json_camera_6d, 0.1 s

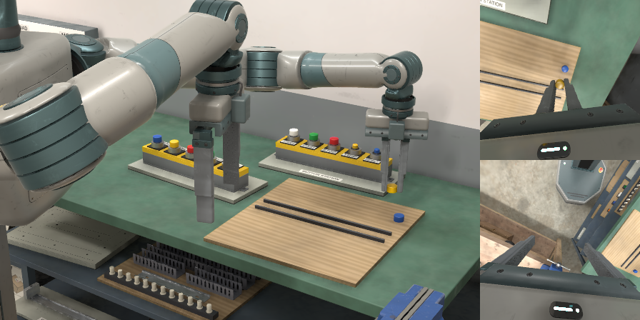R -32 52 1210, 0 92 38, 25 -37 89, 128. L 332 55 1743, 1 92 38, 98 6 -17, 22. Base. Camera 820, 0 -92 -38
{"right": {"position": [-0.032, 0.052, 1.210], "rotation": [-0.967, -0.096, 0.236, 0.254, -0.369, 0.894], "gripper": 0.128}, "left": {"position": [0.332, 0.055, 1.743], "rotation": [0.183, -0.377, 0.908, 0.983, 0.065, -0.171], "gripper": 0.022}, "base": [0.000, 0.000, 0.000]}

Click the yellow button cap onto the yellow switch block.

{"right": {"position": [-0.032, 0.051, 1.210], "rotation": [-0.967, -0.094, 0.236, 0.254, -0.369, 0.894], "gripper": 0.128}, "left": {"position": [0.324, -0.002, 1.783], "rotation": [0.062, -0.383, 0.922, 0.998, 0.019, -0.059], "gripper": 0.000}, "base": [0.000, 0.000, -0.001]}
